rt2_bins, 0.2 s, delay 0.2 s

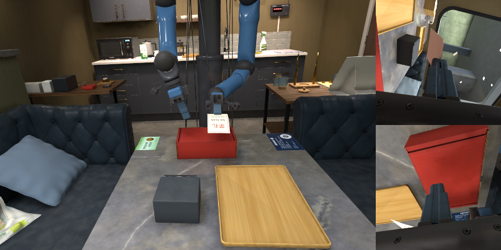R 572 -43 919, -2 31 -95, -100 -9 -1, 0. L 580 81 930, 100 7 -6, 6 4 100, 0. Base. Camera 1425 119 1226, -91 -17 -37, -16 99 -5

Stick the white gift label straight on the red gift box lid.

0 128 128 128 128 128 128 255 128 128 128 128 128 128 255 129 128 128
